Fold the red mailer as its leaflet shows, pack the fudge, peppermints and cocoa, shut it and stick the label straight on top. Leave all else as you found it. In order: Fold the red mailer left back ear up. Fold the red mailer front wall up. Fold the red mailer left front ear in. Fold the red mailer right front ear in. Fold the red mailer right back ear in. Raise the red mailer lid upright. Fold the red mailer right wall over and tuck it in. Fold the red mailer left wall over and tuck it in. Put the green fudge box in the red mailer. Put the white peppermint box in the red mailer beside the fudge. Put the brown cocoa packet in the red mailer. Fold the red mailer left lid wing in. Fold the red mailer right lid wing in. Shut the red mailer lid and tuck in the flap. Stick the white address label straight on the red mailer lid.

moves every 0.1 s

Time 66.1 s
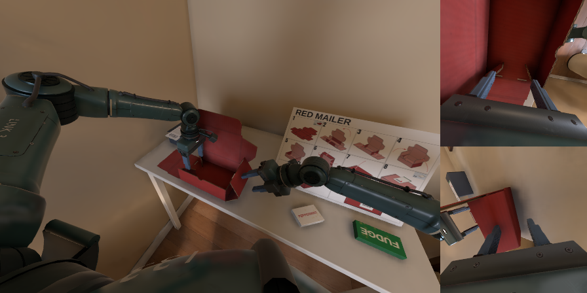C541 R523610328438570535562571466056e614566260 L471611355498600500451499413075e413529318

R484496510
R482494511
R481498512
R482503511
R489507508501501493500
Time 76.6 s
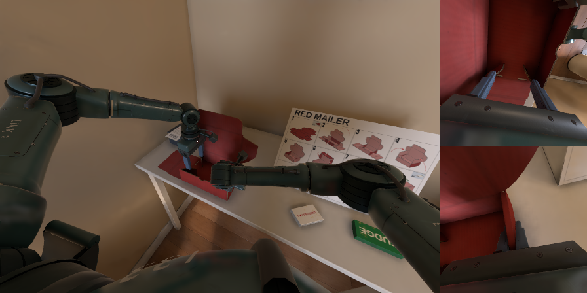C540 R515623342528579555589500454010e568560291 L472611356499600500451500413074e413530319

R500524504
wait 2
R500524505
R500526505
hold
R499503503499500500500 L499504504499500500500
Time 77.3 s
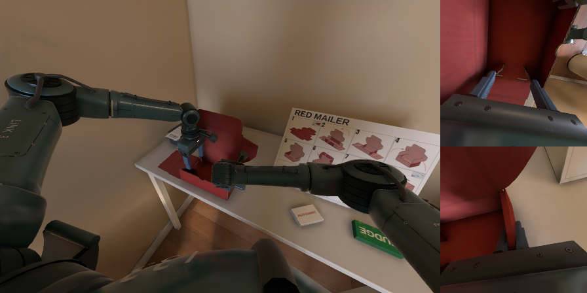C540 R514623342527580553589501454010e569561291 L472611356499600500451500413074e413530319

hold
R500503505 L499505502
hold
hold
hold
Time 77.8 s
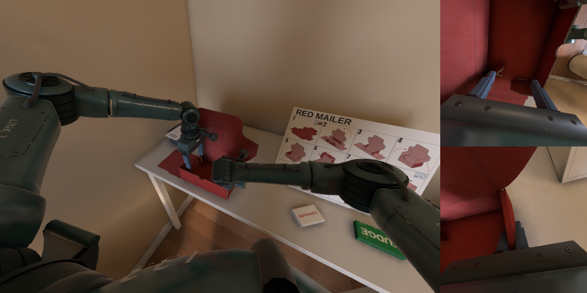C541 R514623341526582551589500454009e569560290 L472610356499600501451500413075e413530318

R502500502506499497495
R503496502508499496495
R503496502507499496495
hold
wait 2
R503498502
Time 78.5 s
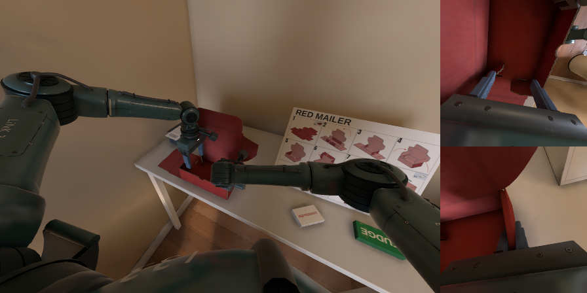C541 R515622341528580554589500454009e569560290 L472610355499600501451501413074e413529318

hold
hold
L498498500
L497492501
L492492504498499500500
L487496507498498500500
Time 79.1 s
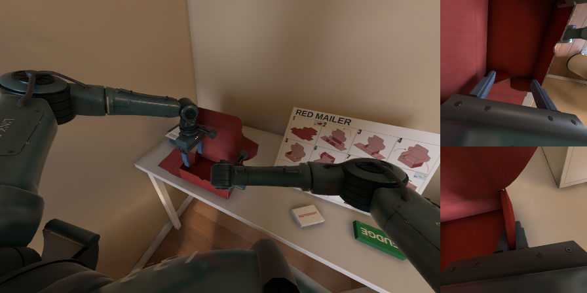C541 R515621341528578556589500454009e569560290 L471608355499600500451499413075e411529317

L484499509
L484500508499498500500
L490500505
hold
hold
